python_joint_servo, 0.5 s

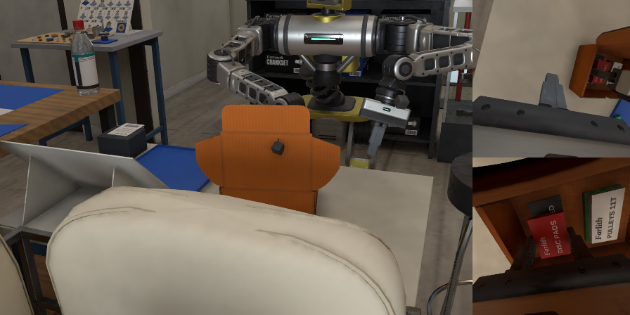R joints 83 7 -97 66 87 -80 50, 507 -8 59, 0 0 -100, 15 -99 0, 53. L joints 92 58 -95 115 -99 66 -112, 458 190 151, 29 -21 -93, 12 -96 26, 0. Torso joints 328. Base. Camera 1684 283 640, -87 -32 -38, -33 94 -4
right.servo_j([1.443, 0.128, -1.699, 1.146, 1.516, -1.390, 0.880])
right.gripper.move(0.053)
left.servo_j([1.606, 1.014, -1.667, 2.011, -1.725, 1.159, -1.953])
left.gripper.move(0.000)
torso.move(0.328)
base.move(0.000, 0.000, 0.000)

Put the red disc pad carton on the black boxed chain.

right.servo_j([1.403, 0.118, -1.709, 1.114, 1.492, -1.357, 0.865])
right.gripper.move(0.047)
left.servo_j([1.604, 1.013, -1.667, 2.008, -1.724, 1.158, -1.955])
